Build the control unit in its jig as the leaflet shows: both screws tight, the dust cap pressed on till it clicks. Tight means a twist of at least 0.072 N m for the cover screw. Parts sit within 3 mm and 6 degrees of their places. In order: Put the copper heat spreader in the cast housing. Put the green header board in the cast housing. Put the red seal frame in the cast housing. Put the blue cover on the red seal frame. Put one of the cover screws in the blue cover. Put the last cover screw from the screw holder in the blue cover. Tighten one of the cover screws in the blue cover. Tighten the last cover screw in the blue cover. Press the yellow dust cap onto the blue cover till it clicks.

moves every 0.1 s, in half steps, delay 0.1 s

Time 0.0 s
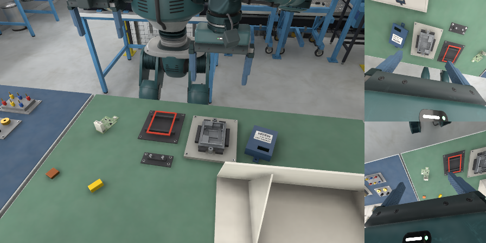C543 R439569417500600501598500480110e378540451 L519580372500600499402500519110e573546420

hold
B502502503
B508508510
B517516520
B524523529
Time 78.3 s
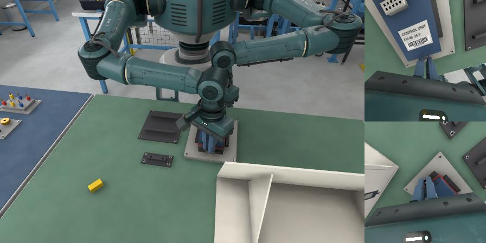C543 R515630360500600500431500573008e445571387 L524629392500600500432500573008e598564399

R500502500
hold
R500502500500494500515 L498502498500492500515
R502504500500458500505 L496502500500456500505
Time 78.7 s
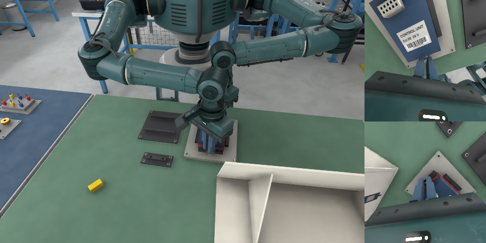C543 R515630360500600500432500573008e445571387 L524629392500600500432500574008e598564399

R504504500500418500500 L494502501500418500500
R506504497500398502500 L496502498500398500500
R506504495500388502500 L494502503500388500500
R504504498500384500500 L494502503500386500500e494506499
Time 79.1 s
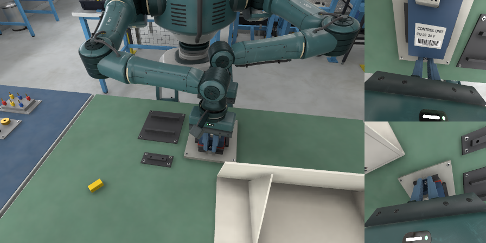C543 R516630360500600500400500509013e446570386 L523629392500600500400500509013e597567398

R504504500500400500487 L496502498500402500487
R500504500498480500500 L500502498500480500500
R496504498500564500500 L504502500500564500500
R494504499500602500500 L506502499500602500500
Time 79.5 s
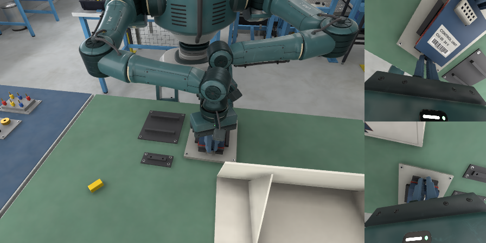C543 R516630360500600500402500481008e446569386 L522629392500600500402500482008e596567398

R494504501500612500500 L506502497500610500500
R494504501500612500500 L506502497500612500500
R494504503500596500515 L504502498502596500514
R498504500500520500505 L500502500502516500505
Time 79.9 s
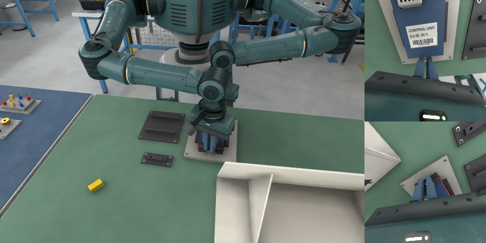C543 R515630360500600500423500564012e445571387 L524629392500600500424500565008e597564398

R502504498500438500500 L496502500500434500500
R504504500500400502500 L496502500500398500500
R506504495500392500500 L494502503500392500500
R504504496500390500500 L496502500500390500500
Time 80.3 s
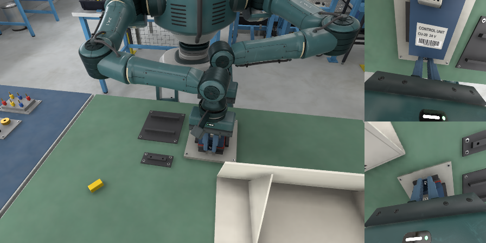C543 R516630360500600501400500506012e446570386 L522629392500600500400500506013e597567398

R504504498498406500487 L496502500500406500487
R502504498498484500500 L500502500500484500500
R496504498500566500500 L504502500500566500500
R494504499500602500500 L504502500502602500500
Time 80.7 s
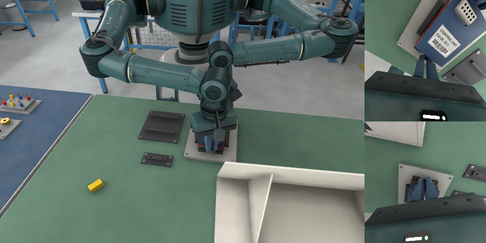C543 R516630360500600500402500482008e446569386 L522629392500600500402500482008e597568398

R494504501500610500500 L506502497500610500500
R494504501498612500500 L506502497500610500500
R494504501498598500514 L504502498500596500514
R498504500500520500505 L500502498500518500505
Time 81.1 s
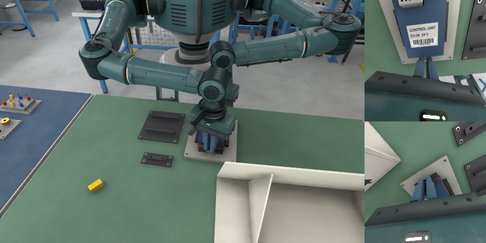C543 R515630360500600500419500558008e445571387 L524629392500600500419500559008e598565399

R502504498500436500500 L496502500500434500500e496498498
R504504498500400500500 L494502503500398500500
R504504498500392500500 L494502501502390500500
R504504498498390502500 L494502501502390500500
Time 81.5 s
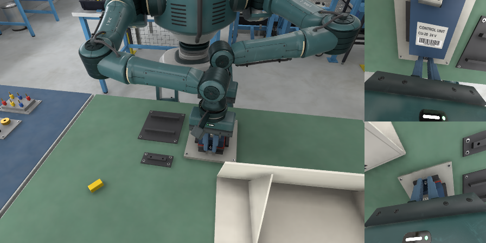C543 R516630360500600500401500517012e445571386 L523629393500600500401500517013e597565398

R504504498498406502487 L496502498500406500487
R500504498500484500500 L500502500500484500500
R496504498500566500500 L504502500500566500500
R494504499500604500500 L506502499500604500500
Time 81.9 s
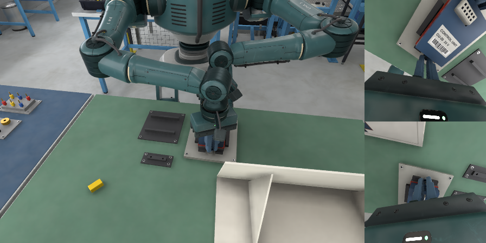C543 R516630360500600500402500481008e446569386 L522629392500600500402500482008e597567398

R492504499500612498500 L506502497500610500500
R494504501500612500500 L506502497500610500500
R494504501500596500514 L504502496500596500514
R498504500500518500505 L500502498500518500505
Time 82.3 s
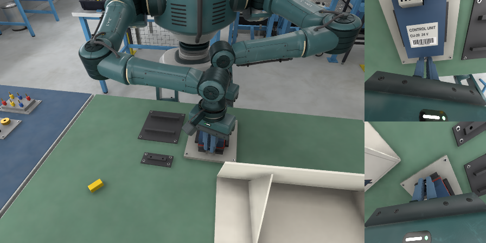C543 R515630360500600500419500558008e445571387 L523629392500600500419500559008e598565399

R502504498500436502500 L498502500500434498500
R504504498500400502500 L494502503502398500500
R506504497498392500500 L494502501500390500500
R504504500498390500500 L494502499500390500500
